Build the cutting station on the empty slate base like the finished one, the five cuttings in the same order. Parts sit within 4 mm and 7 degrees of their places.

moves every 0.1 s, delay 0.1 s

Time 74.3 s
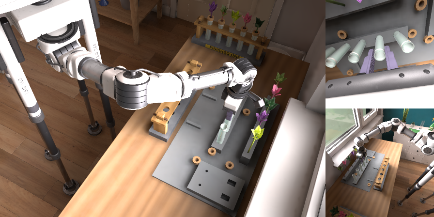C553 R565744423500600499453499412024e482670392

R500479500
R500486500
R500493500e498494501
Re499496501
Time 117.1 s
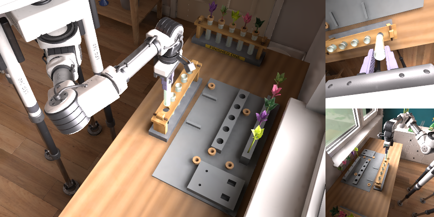C553 R507714433500600500454500411024e443666369

hold
hold
hold
hold
R500504501
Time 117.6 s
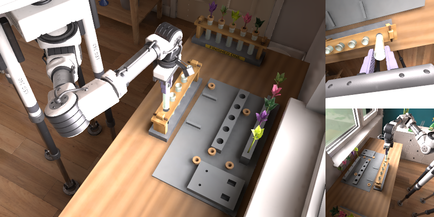C553 R506718432500600500454499411024e443668369

R500508501
R500510501e500502499
R500511500e500503499
R499517500e500506498
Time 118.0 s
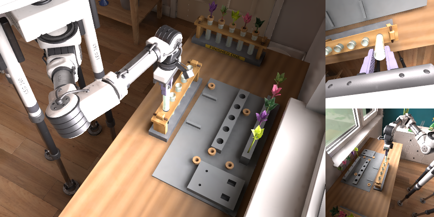C553 R506721432500600500454499411024e444668369

R500524500e502510498
R500532500e502513497
R500536500
R500532500
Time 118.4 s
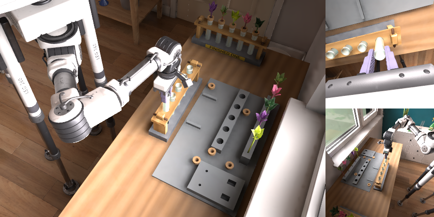C553 R506733432499600499454499411024e444672368

R500524500
R500516500
R500511500
R500510500
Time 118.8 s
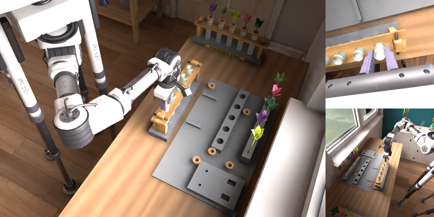C553 R506742433500600500454499411024e445678367

R500509500
R500505500
hold
hold
R500501500500500501514
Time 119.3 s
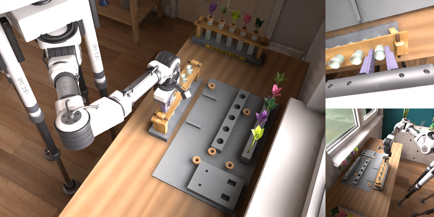C553 R506745433500600499454499411024e446680366

hold
hold
hold
hold
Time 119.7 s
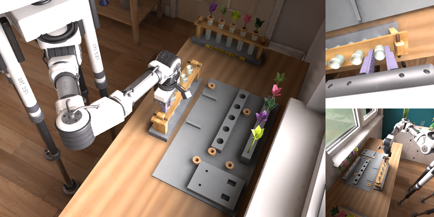C553 R506745433499600499454499411025e446680367

hold
R500494500
R500484500e498490501
R507476507500502500510e507484505
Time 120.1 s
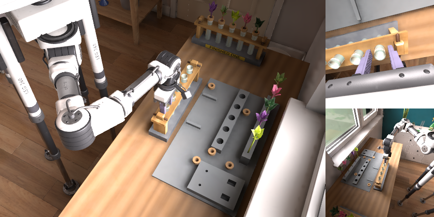C553 R506745433499600499454499411038e446680367

R518474519500506500500e524483512
R530480529500509500500e540488519
R537491535500511500500e547491524
R539500538500512500500e549494529
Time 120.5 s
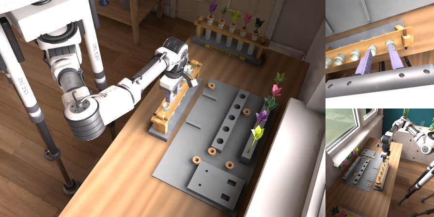C553 R511736438499600499449499414038e455673372

R539504539500513499500e547498532
R540506539500513499500e545502534
R540507539500512500500e542503536
R539510538501512499500e539505538
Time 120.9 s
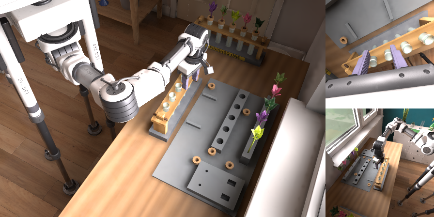C553 R531736456499600499432499427048e477672385

R538514537500512499500e535510537
R536521534500511499500e531513536
R532529530500510499500e527517534
R525537523500508499500e520521526
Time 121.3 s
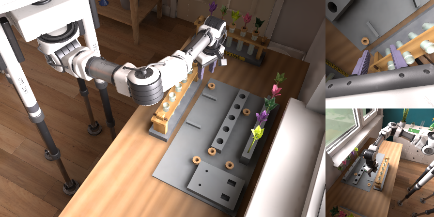C553 R546740470499600499421499438048e493676402

R517544516500506499500e515523520
R510543509e509524511
R505534503501501500500e504518504
R501521500e501511500
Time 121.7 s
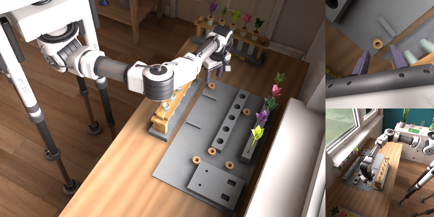C553 R556759480499600499415499447048e500685411

hold
R500502500
hold
hold
R500508500500500499496
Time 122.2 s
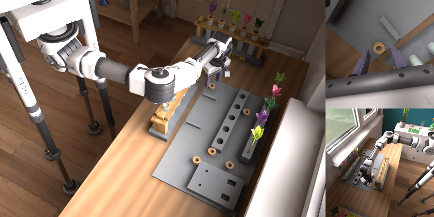C553 R556765480499600500415499448048e500688412

R501515502
R501517502
R500514501
R500508500
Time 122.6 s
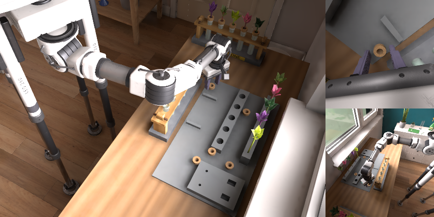C553 R556769480500600500415500448044e501691412

hold
hold
R500500500499500500496
hold
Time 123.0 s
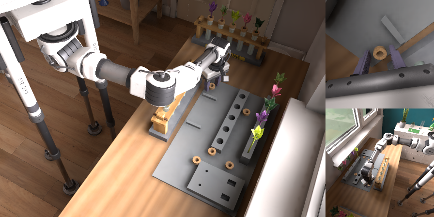C553 R556772480500600500415500448044e501693412

R500500500500500500500
hold
R499500500500500500496
hold
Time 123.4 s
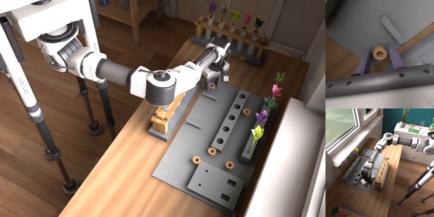C553 R556772480500600499415500448036e501692413

R500500500500500500496
hold
R500500500500500500496
hold
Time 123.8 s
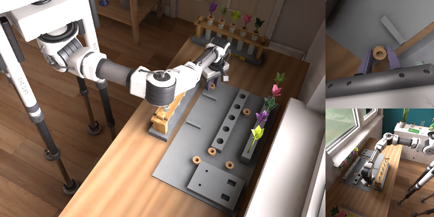C553 R556772480500600499415500448029e501692412

R500500500500500500496
hold
R500499500
R500491500
R500483500e499489499
R500480500e499488499
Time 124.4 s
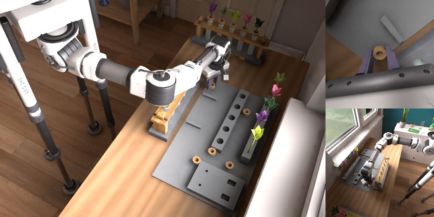C553 R556769480500600499415500448029e501692412

R500482500e498489498
R500489500
R500496500
hold
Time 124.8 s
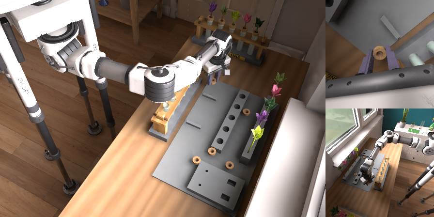C553 R556763480500600499415500448029e500687412

hold
R500489500
R498476500500499500500
R494462500500496500500e495480495
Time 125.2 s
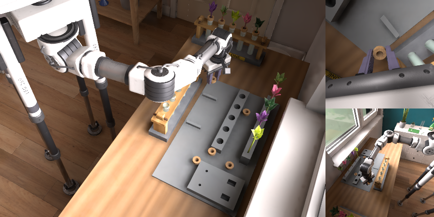C553 R556760480500600499415500448029e500687412

R489454499500493500500e493474494
R481455500500488501500e490476490
R473464500500484501500e489481488
R470476499500482501500e489487486
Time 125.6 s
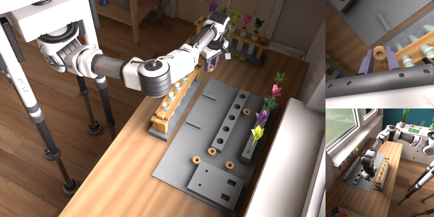C553 R550741480500600500423500436029e497677409

R470485499500481501500e489492485
R470491500500481501500
R471493500500482500500
R477498500500486500500
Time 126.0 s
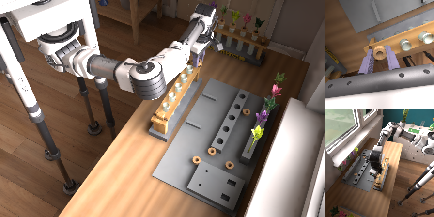C553 R536735480500600500444500417029e493673403

R485503500500491501500
R493505500500496501500
hold
hold
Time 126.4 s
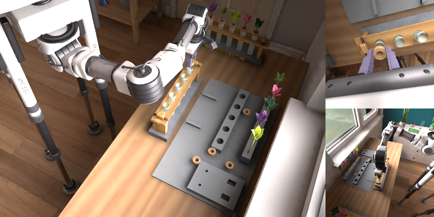C553 R531735480499600500454499411029e491673400

hold
R501504500
R500508500
R500510500
R500511500
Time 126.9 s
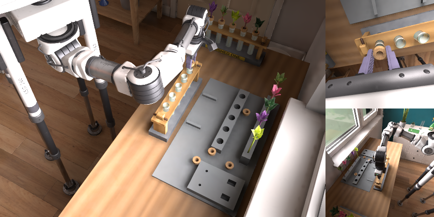C553 R531737480499600500454499411029e491674400

R500510500e500502499
R500508500
R500504500
R500502500
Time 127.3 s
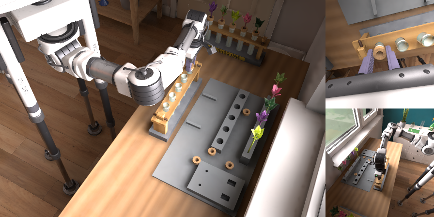C553 R531741480499600500454499411029e491676400

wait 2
R500502500501500500513
hold
R500502500500500500500
hold
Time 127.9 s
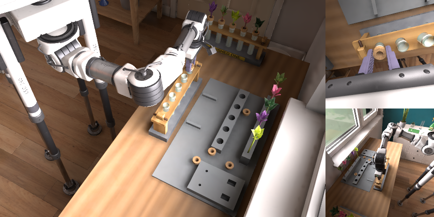C553 R531741480500600500454500411029e491676400

R500501500
hold
R500494500
R500484499
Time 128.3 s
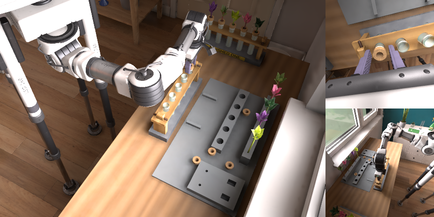C553 R531742480499600500454500411042e491676400

R502478491500496500506
R506480477500489500500
R508489466500484500500e483499479
R509500461500482500500e482503478
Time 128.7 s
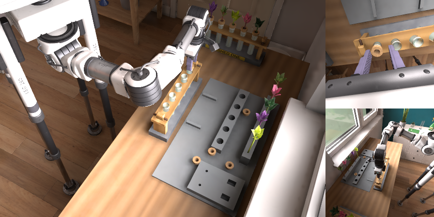C553 R532734476500600500461500408042e488674397

R510509460500482500500e483510478
R510514460500482500500e483512479
R509517460499482500500
R509517460499481500500
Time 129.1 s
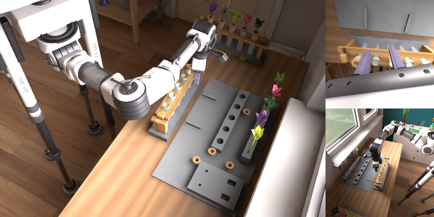C553 R536737458499600501487501401042e481677387

R510517460500481500500
R510518460500482500500e484512485
R510518460499482499500e485510487
R510517461499481499500e487511489
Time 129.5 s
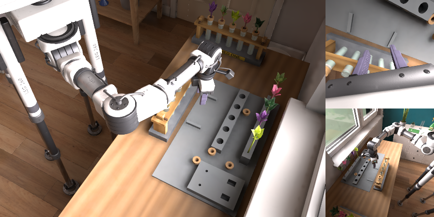C553 R540744441499600500515500401048e474683380

R510517460500481500500e486510489
R509517460500482500500
R509517460499482500500
R510518460499481500500
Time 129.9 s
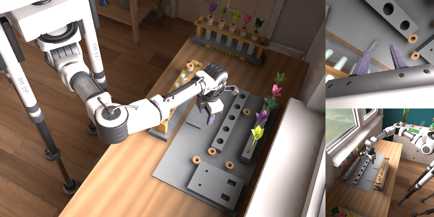C553 R544752423499600500542500409048e468688376

R510518460500481500500e492508495
R510518461500482499500
R508516467499485499500
R505514478499490500500
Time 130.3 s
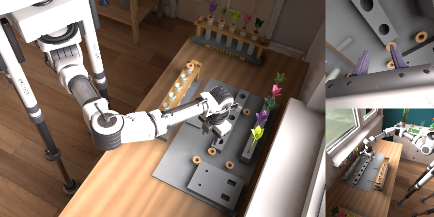C553 R548760406499600500565500424048e464693373

R503510489500494500500
R501505496
hold
hold
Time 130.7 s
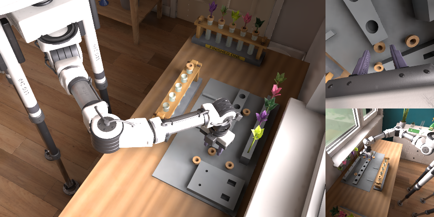C553 R549764400500600500573500432048e464696373

hold
R500508500500501500496
R500515501
R500518501
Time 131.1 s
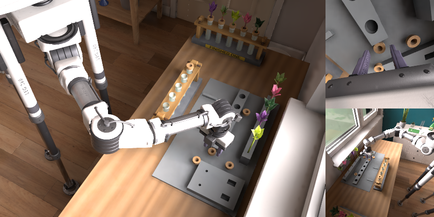C553 R549767400500600500572500431048e464696373

R501515500e501504501
R500509500
hold
hold
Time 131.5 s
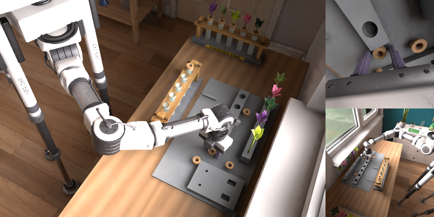C553 R549772400500600500572500431044e464699373

R501499500500500499496
hold
R500500500500500500496
hold
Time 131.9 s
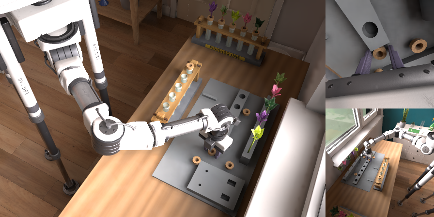C553 R549772400500600500572500431035e464699373

R500500500500500500496
hold
R500500500500500500496
hold
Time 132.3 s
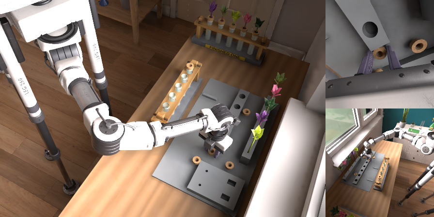C553 R549772400500600500572500431032e464699373

R500500500500500500496
hold
R500498500
R500491500
R500483500
R500480500
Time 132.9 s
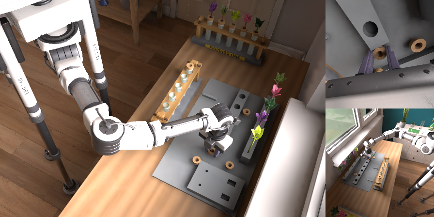C553 R549770400500600500572500431029e464698373

R499482500
R500489500
hold
hold
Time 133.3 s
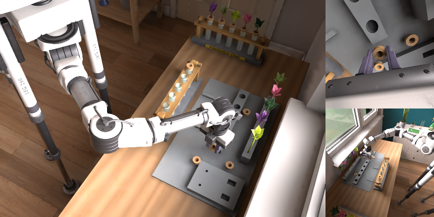C553 R549763400500600500572500431029e463695373

hold
R497497507500503500500
R494493515500508500500e499494499
R491488523500513500500
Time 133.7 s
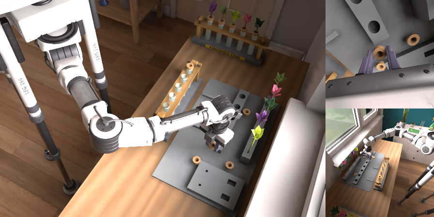C553 R548762402500600500570500428029e463695373

R489485529500516500500
R489484532501517500500e503490502
R488484532501517501500e504487503
R488484532500517501500
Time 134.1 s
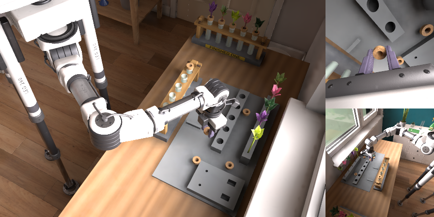C553 R544756414501600500551500414029e464691373

R488484533500517500500
R488484533500518500500
R488484532500518500500
R488484532501517500500e508487507
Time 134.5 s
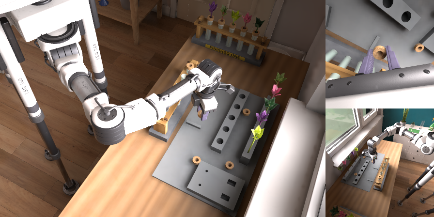C553 R539748429500600499526499404029e466687375

R488485532501517501500
R488484532500518501500
R488484533500518500500
R488484533500518500500
